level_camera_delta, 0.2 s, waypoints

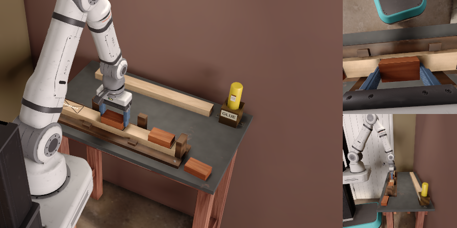R -112 1195 1290, 1 100 1, -91 0 42, 79. Camera 1259, 5 67 74, 100 -7 0

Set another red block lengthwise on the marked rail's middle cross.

R500503500500500500492
